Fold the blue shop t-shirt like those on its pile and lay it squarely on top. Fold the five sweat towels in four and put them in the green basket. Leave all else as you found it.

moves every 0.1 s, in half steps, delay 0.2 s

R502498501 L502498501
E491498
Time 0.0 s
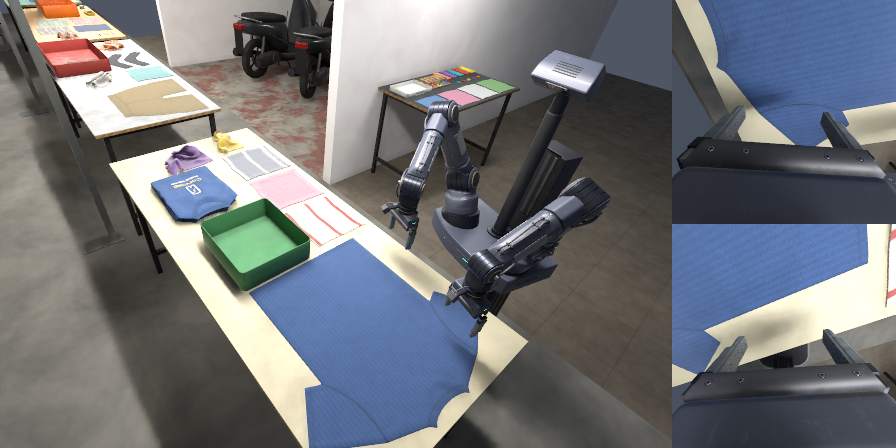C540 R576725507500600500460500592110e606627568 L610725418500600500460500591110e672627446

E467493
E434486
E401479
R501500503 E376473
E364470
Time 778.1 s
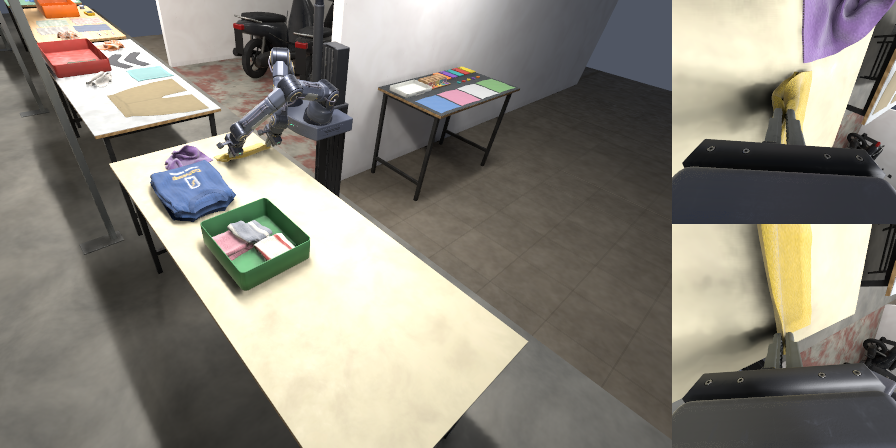C540 R424748709463581546449441563004e442639731 L380747674463581546450441563006e460648659

R515516484502500501500 L514516486502500501500
R511512489 L511512489
R507508495 L508508493
R503502500 L502502497
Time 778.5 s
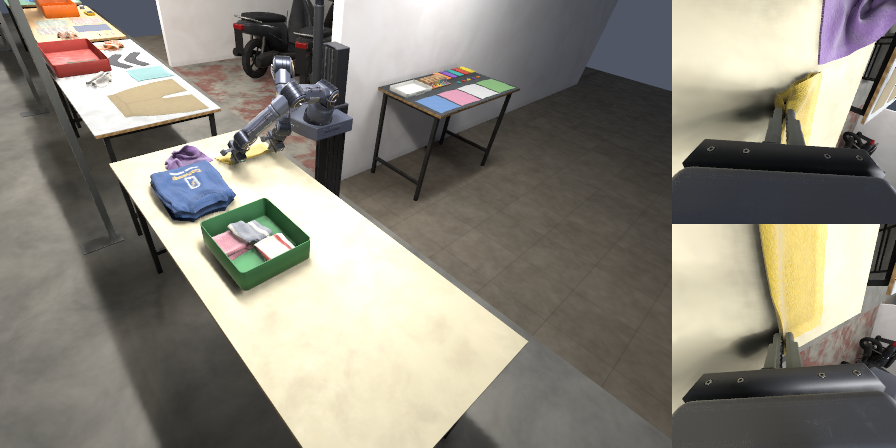C540 R427752704462579548450439561004e444647728 L384752670461579548450438561006e464654655

hold
hold
hold
hold
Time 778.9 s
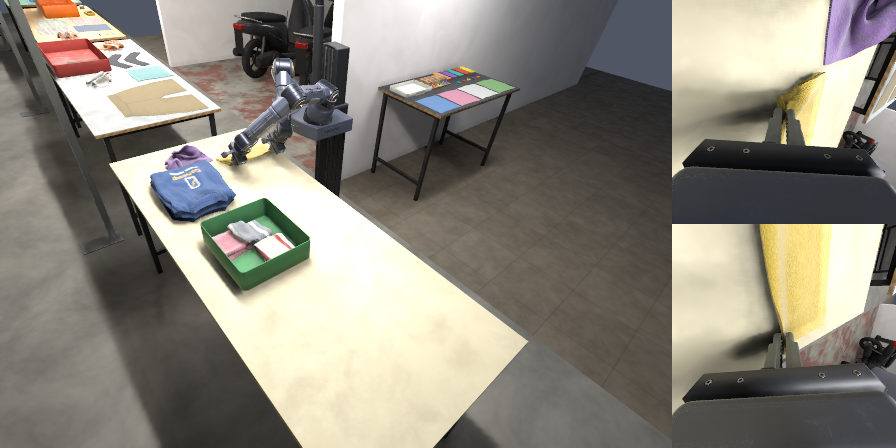C540 R428754703462579548450439561004e445649727 L385753668461579548451438561006e464655655

hold
R500498503 L499498504
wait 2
R500498503
hold
R500498503500500500510 L500498503500500500508
R499496504500500500509 L499496504
R497494508500500500516 L496494505500500500514
R497494508 L495494506
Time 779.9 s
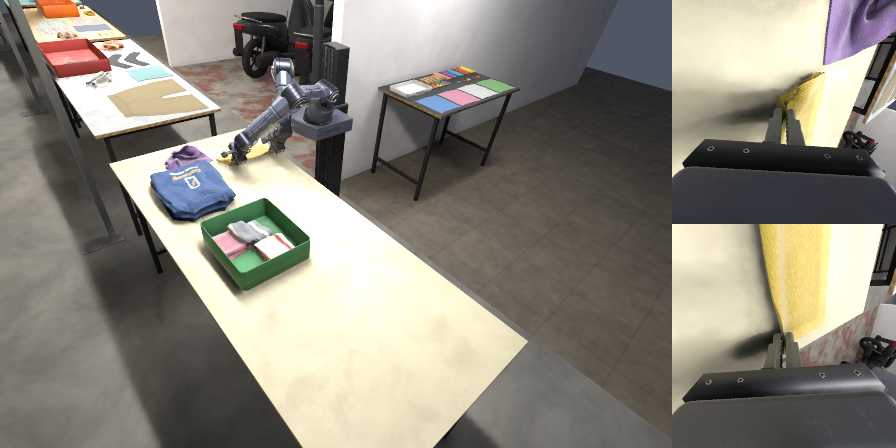C540 R428753703462579548450439561004e445648727 L384753669461579548451438561006e464655655

R497494508499500502510 L497494508500500500510
R497496508 L497494508
R498496506 L498494506
hold
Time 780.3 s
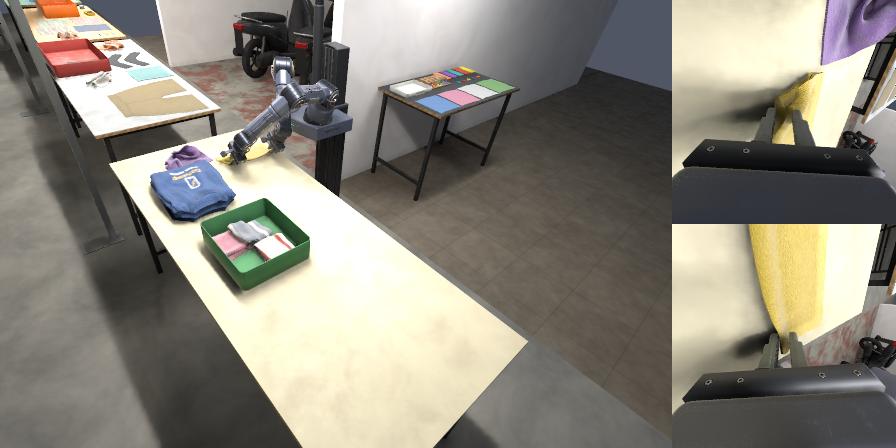C540 R427752704461579548450439561021e445647728 L384752669461579548450438561025e464654655

L500498503
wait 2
R502496497 L504496498
R509492492 L509492492
R515484484 L515484484
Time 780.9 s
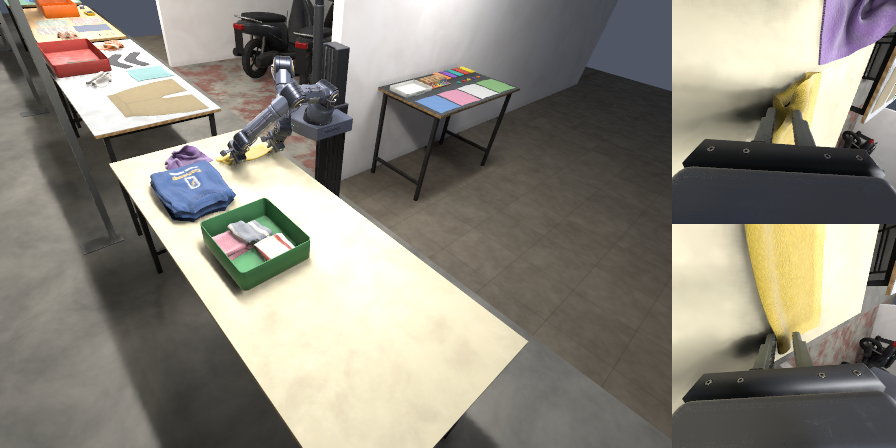C540 R427752705461579548451439561024e445646728 L383752670461579548451438561025e463654655

R518478481498500499503 L519476479498500499503
R514470486492500494500 L515470484491500493500
R508464493483500486505 L508464493483500486505
R503460500478500483500 L502458501478500483500
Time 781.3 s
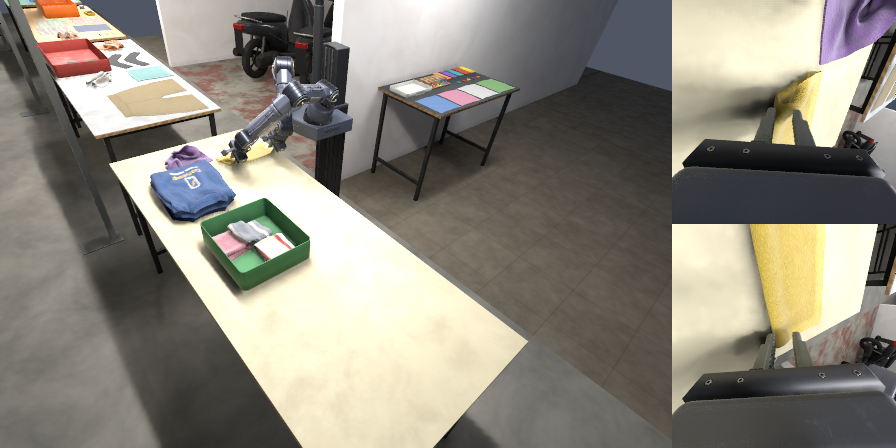C540 R429749701461579547450439562024e446647728 L386749667461579548450438561025e466652655

R502456501478500483500 L502456501478500483503
R500458503481500485500 L500458503480500484500
R500460503483500486503 L499460504483500486500
R499470504487500490500 L499468504487500490500
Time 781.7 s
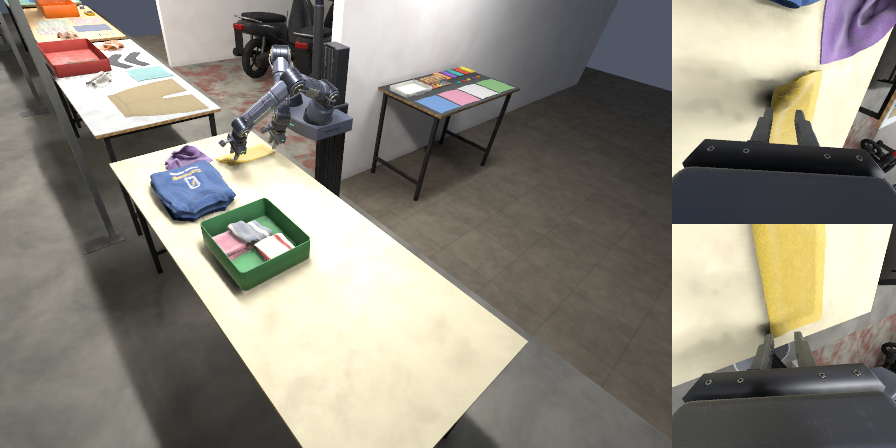C540 R431742700469588537445452568029e441634734 L387742665469587538445451568031e462639663

R499480504492500494500 L499480504492500494500
R499490504 L500490503
hold
R500498503
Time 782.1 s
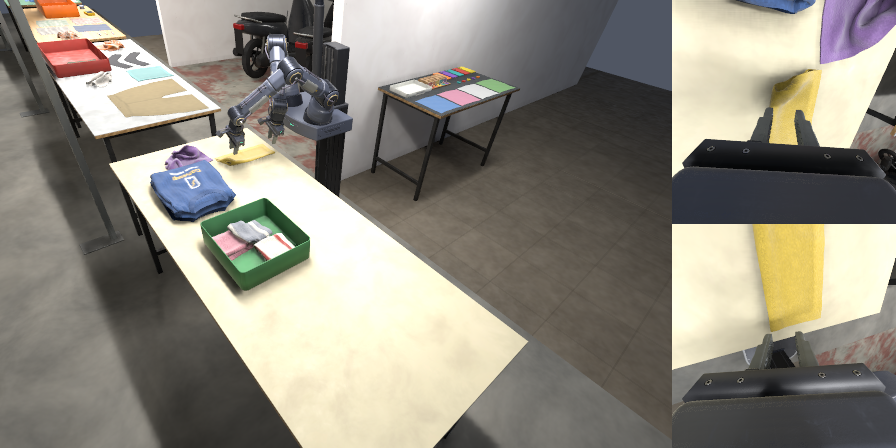C540 R430735700477593528441464573032e436625740 L387735665477593528441464572031e459632669

hold
L500498503498502499503
R498496506497498498500 L503496500497504500500
R493494509497494495503 L505494497497508500504
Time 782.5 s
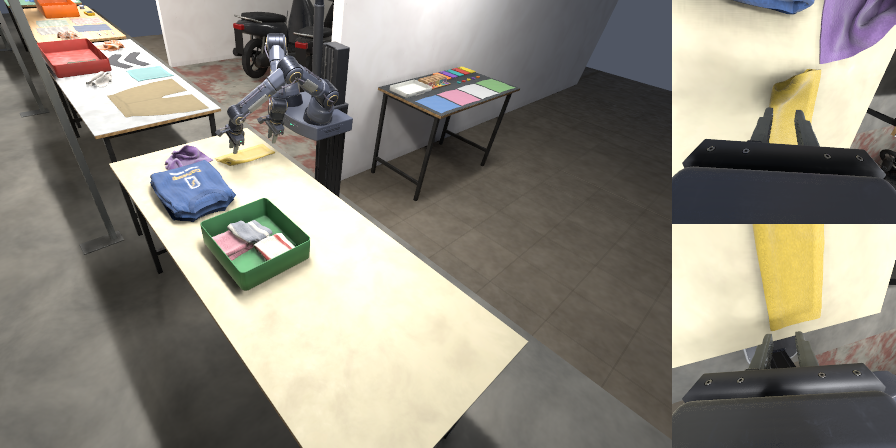C540 R430734700478594527441465573032e436624740 L387734666478594527441465573031e459631670

R486490514495486493500 L513490490496514499500
R482488519493480489505 L520486485494522498503
R480484522490476487500 L524482483492526497500
R476484524488472486500 L526482483492530497500
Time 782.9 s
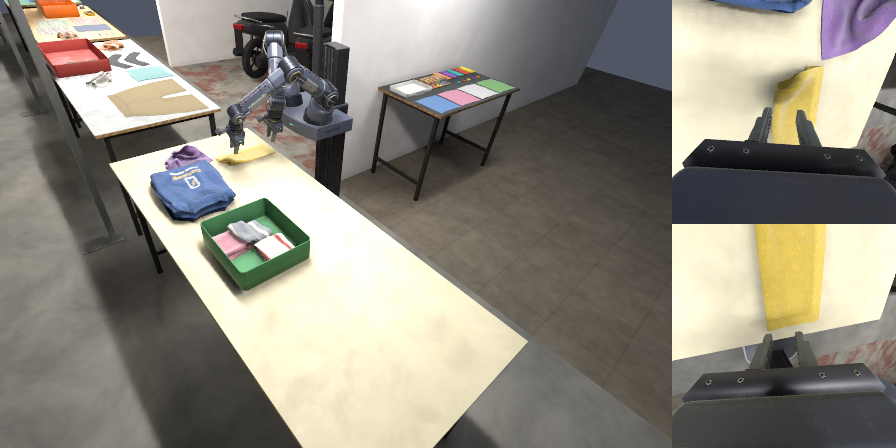C540 R428733702480595523435470569034e434622743 L389733664481595526447467578038e459631670

R473484525487472484500 L527484485492532497500
R471486523488472483505 L527486485491532495505
R473488522490472484500 L522488492491532495500
R473490522490470484500 L519492495492532497500
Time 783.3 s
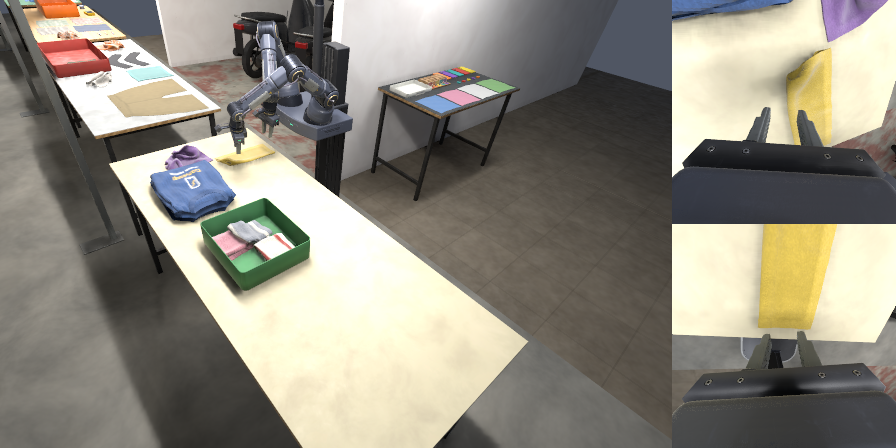C540 R423730707488599511419484557041e424614751 L395730660489596525465473590043e462630669

R474494520488470486500 L514496501493532499500
R472496519487470487503 L512498504493532502503
R474498517489468491500 L510498510495532506500
R475500516492468497500 L511500511495532509500
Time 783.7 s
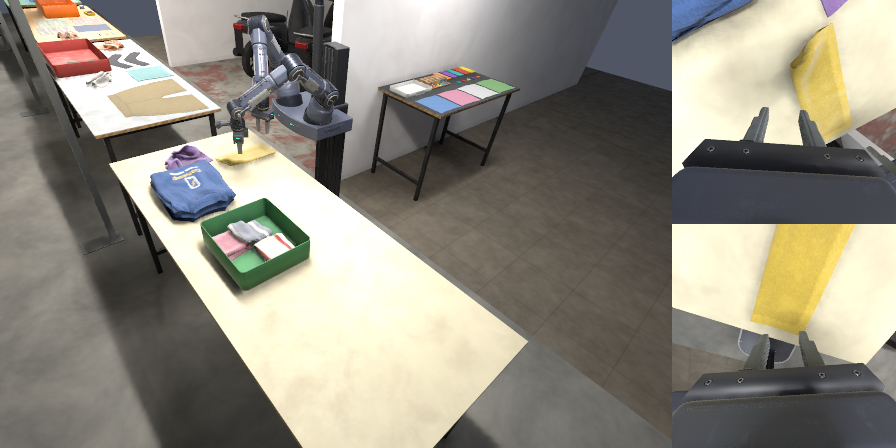C540 R417729710498600501408497538045e412611759 L398729659496598521487479597046e462629670

R475502516493468499500 L510502513495530509500
R472502516491466498503 L512504514495532509500
R468502515491466498500 L512504517497532508500
R469504514491466498500 L512504517497530508503
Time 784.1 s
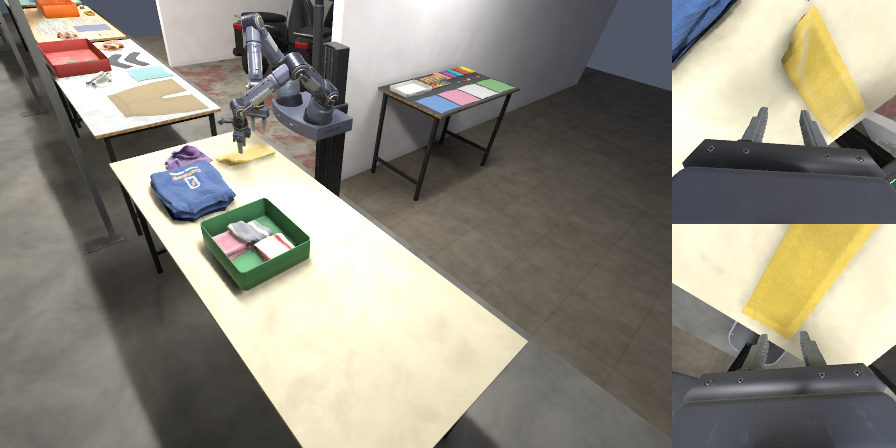C540 R411729713501600495401502515048e403610766 L400729661494598519511482598046e465627669

R469506514493466499500 L513504516495530509500
R470506512493466499500 L514504518495532509505
R470506512491468498500 L514506521495532509500
R471508510491468498504 L514508521495532509500
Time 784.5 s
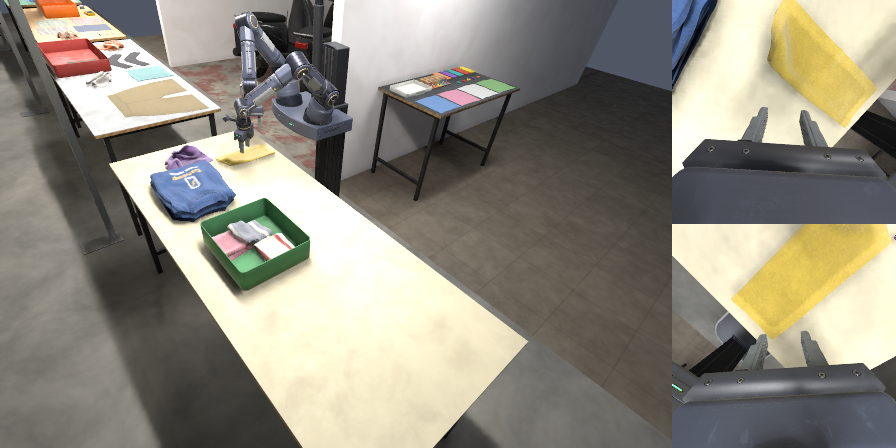C540 R404730716504599490401503489048e395612772 L403730664492598517534486593046e468626669

R473508509490468500500 L512506520498530509500
R473508505490466500505 L512506517498530509500
R475508503491466498500 L511508519495532509500
R479510501493466499506 L509508520495532509503
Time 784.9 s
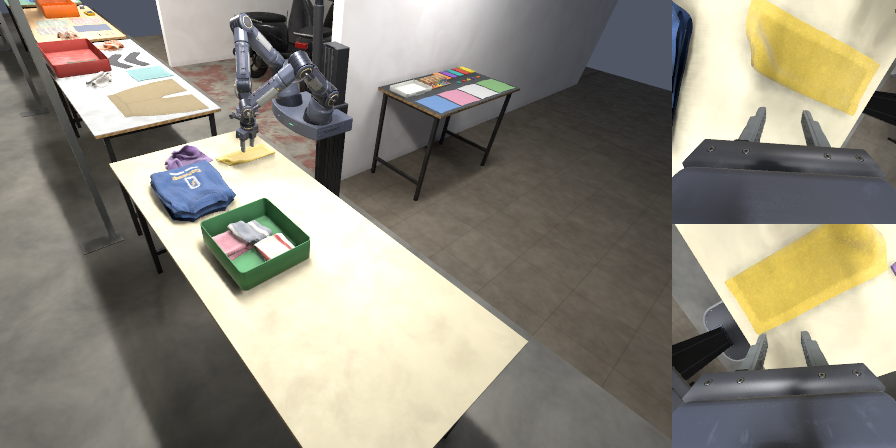C540 R398732718509598484406503465048e387615777 L405732668490598517556492583051e471625668

R481510498493466499500 L509510520495532509500
R483512492491470498508 L508512519497528508500
R485526478487480494500 L505524532499518504500
R485540460483490489500 L503538548499508502504
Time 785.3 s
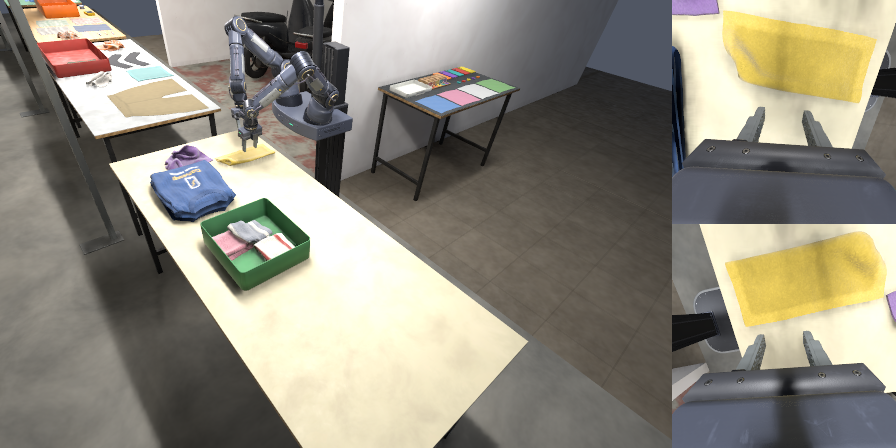C540 R393734717514597482418501443056e379620781 L407734672487598516574499567054e473625667

R493548448484496488500 L496546553
R501548447486500489500 L490546551
R506536457489500494500 L491538541
R508524468492500497503 L494526531
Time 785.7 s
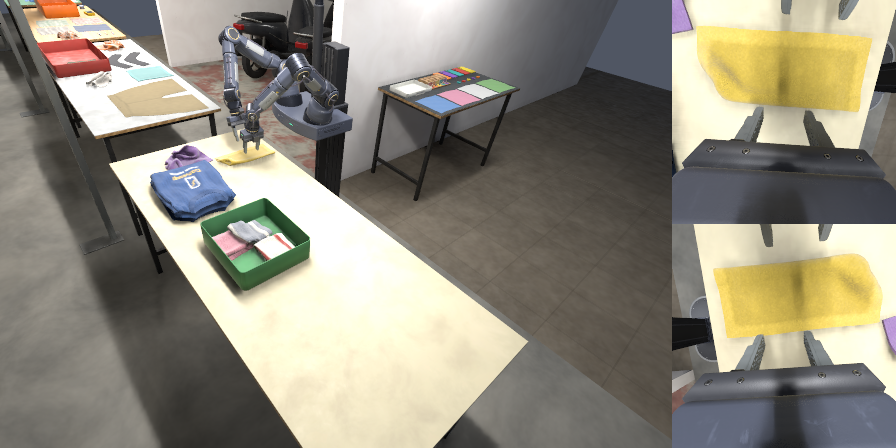C540 R391742709522594474422501437056e369632780 L407741680487598516578500563058e468627667

R507512485 L498512516
R502504497498502499500
R502498501
hold
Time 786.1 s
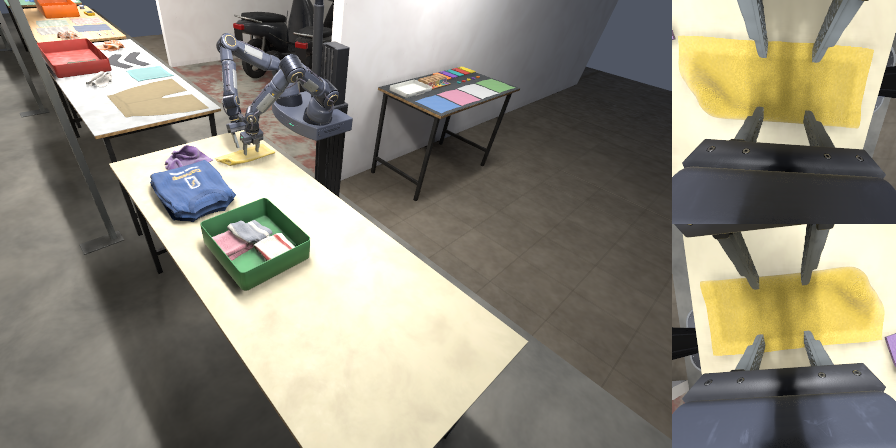C540 R392748702525592469422500437058e366640776 L405748686487598516578500563058e462630669

R502498501
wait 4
L503498500
hold
hold
hold
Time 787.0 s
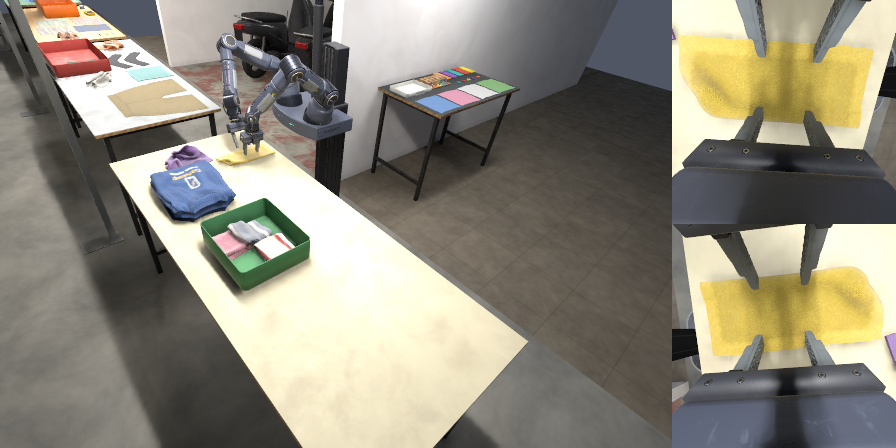C540 R392748702525591469422500437059e366640776 L405748686487598516578500563058e462630669

R502494507502502501500 L502494497500498500500
R500486516503504502497 L503486490500494500497
R500474526506508505500 L505474481498488499500
R500466536509512507500 L504464472497482498500
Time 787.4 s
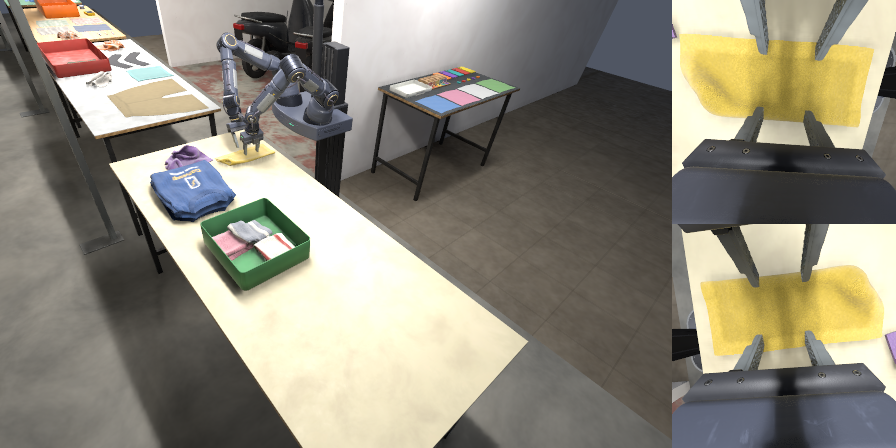C540 R392748702525592469422500438059e367639776 L405747686487598516577500563058e463629669

R505458545515516510500 L500456464495476496500
R507456552517520511496 L494456462495472493500
R514466547518524509500 L488466467495470493497
R519480538517526508500e547458489 L482480478495470493495
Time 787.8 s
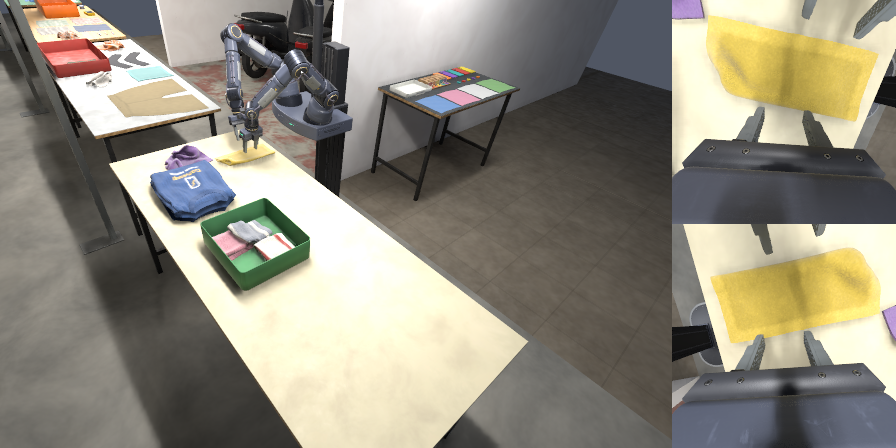C540 R392741709518595474417500445056e373628778 L405740680487598513569500572055e466625670

R519490525513528506500 L481492485497470495500
R518496519510532503500 L479496491499470494500
R520500516510534500500 L478496493499468494500
R522500515508534499496 L475496493498468496500
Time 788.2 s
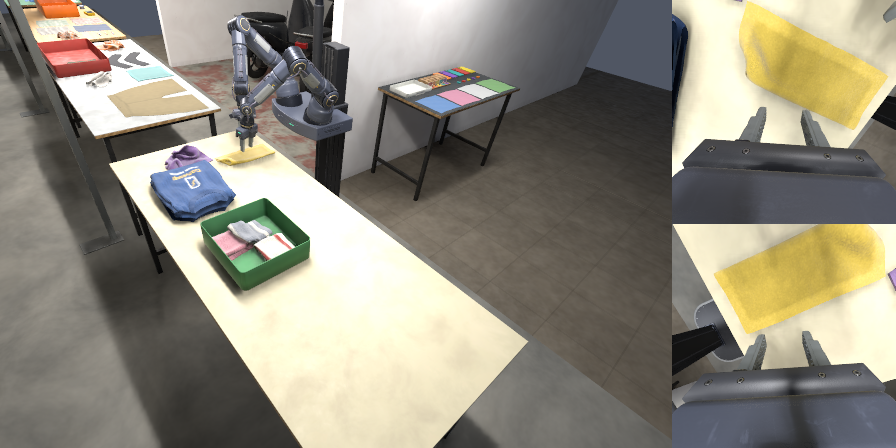C540 R395736718507598483407501464052e384618777 L402736674490599507549499587050e464622674

R521498512508532499500 L474496495498468496500
R523498513509532502495 L471496498498468496497
R521500512509532502500 L470496499499470494500
R524500511507534501496 L470498499499470494500
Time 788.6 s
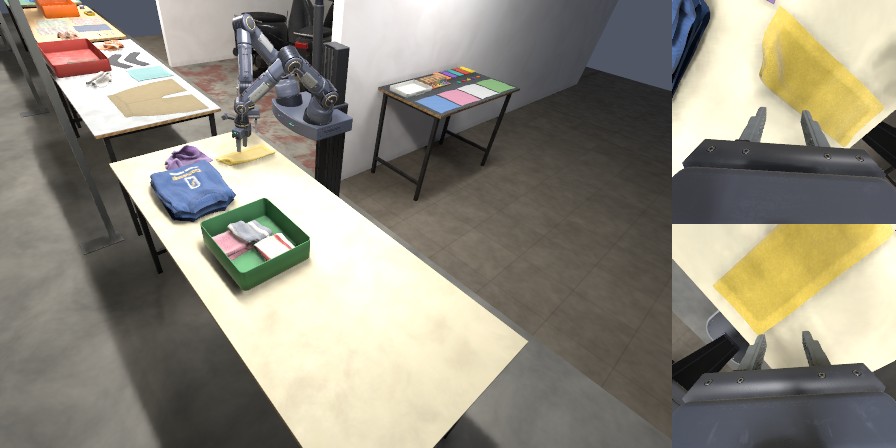C540 R399736720504599488401502488052e391614773 L396735672492600504527498596050e459623677

R521500512508532499500 L470498499498468496496
R521498509508532499500 L469498501498468496500
R518498506507532501500 L470498502499470494500
R519498505507532501500 L470498502499470494500
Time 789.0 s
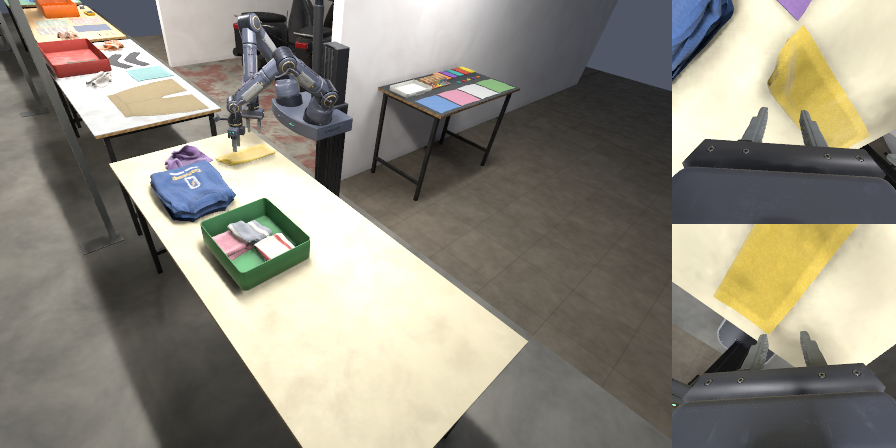C540 R404736723501600494401502513046e399611768 L389735672495600502503498600046e452625681

R518500504507532501497 L475498503498468496500
R514500501507534501500 L473498505498468496500
R514506498506534499500 L469502506500468497497
R517512495501534498500 L464510510500470500500
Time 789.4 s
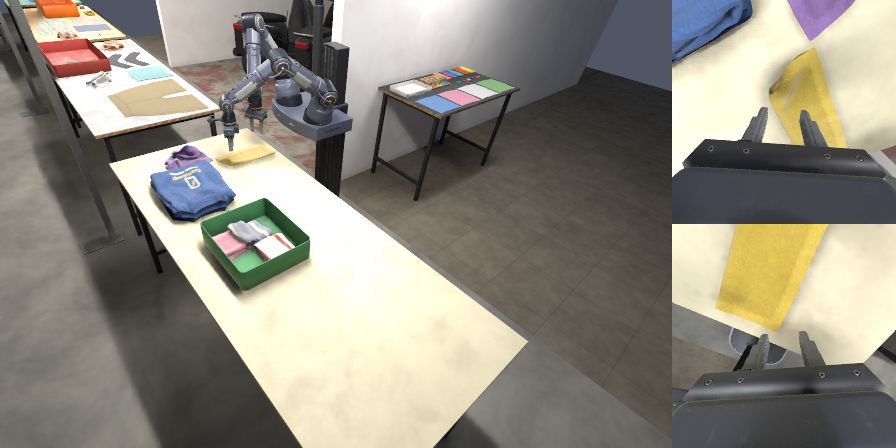C540 R407736723500600499407500537043e404610765 L383735672499600500480499598046e445628685

R516518492500532500500 L463518511500470500500
R517522491499532502500 L462526516500468500500
R518530486499534502500 L464532517500468500500
R518532486500534500500 L465536518499468502500
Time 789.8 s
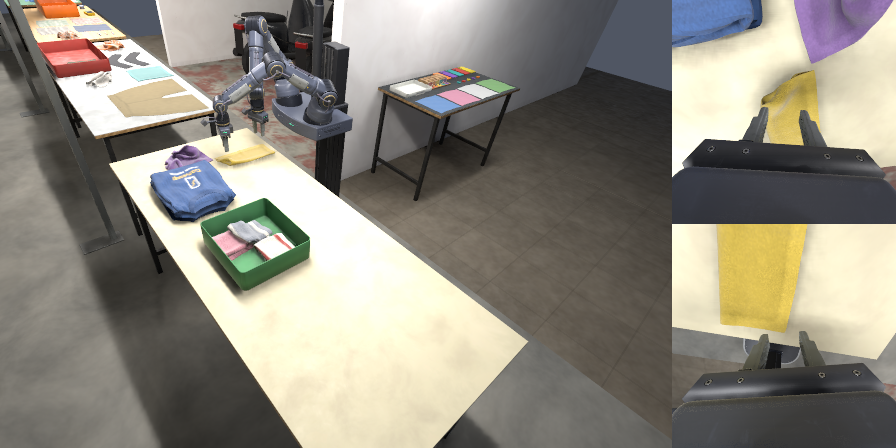C540 R410739722500600501417500556043e409611760 L376737673500600501461499592044e439633688

R514530488500530500500 L469534516499474502500
R510522490500522500500 L478528515500480500500
R507512495500512500500 L488514508500488500500
L496504505
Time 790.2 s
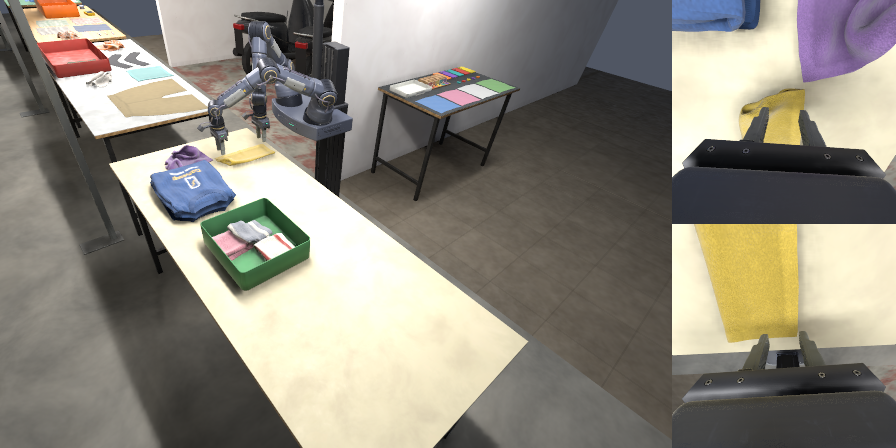C540 R414746719500600501435499576043e414616753 L368745677500600500440500580043e432642692

hold
R502498501
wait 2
R502506501 L502506501
R502512501 L502512501
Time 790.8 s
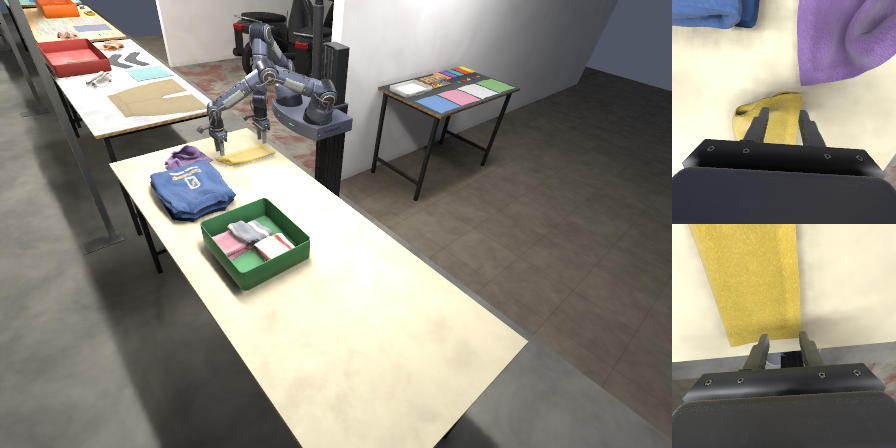C540 R414747719500600501437499578043e415617751 L367746677500600500437500578043e430644693

R502518501 L502518501
R502520501 L502520501
R502522501 L502520501
R502520501 L502520501
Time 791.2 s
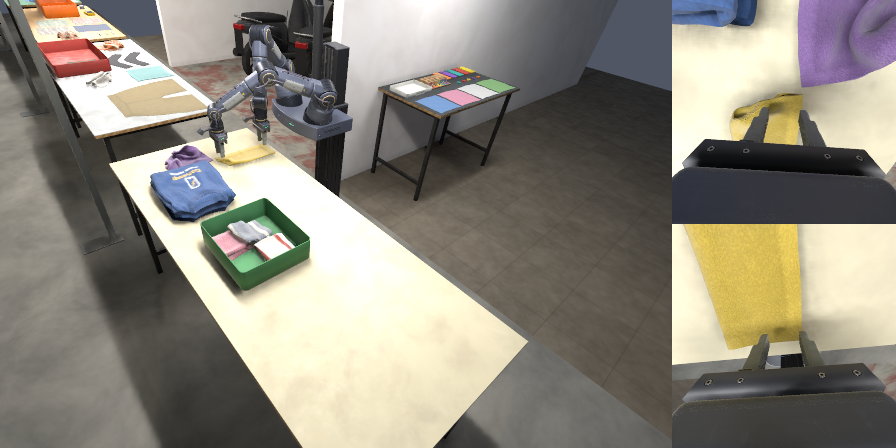C540 R414750719500600501437499578043e415618749 L367750678500600500437500578043e429645693

R502518501 L502518501
R502516501 L502516501
R502514501 L500512500
R500512503 L502512501
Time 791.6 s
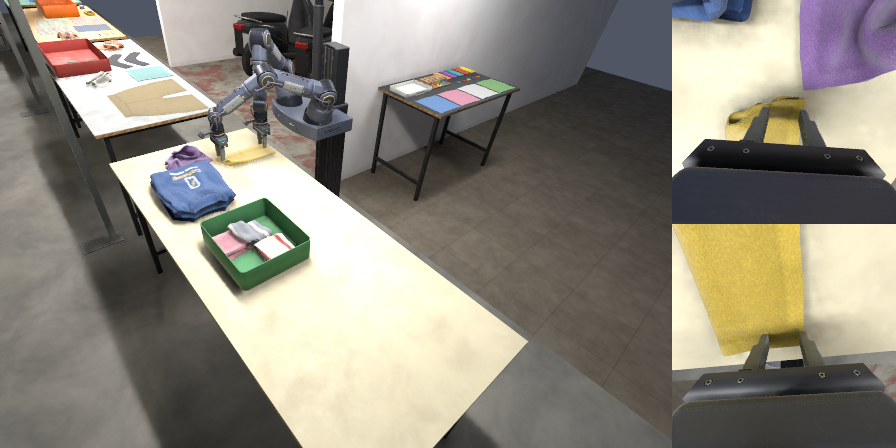C540 R414754719500600501437499578043e415622746 L367754678500600500437500578043e428648693

R499508502500500500497 L502510501
R502508501 L502508501
R502506501 L502506501
hold
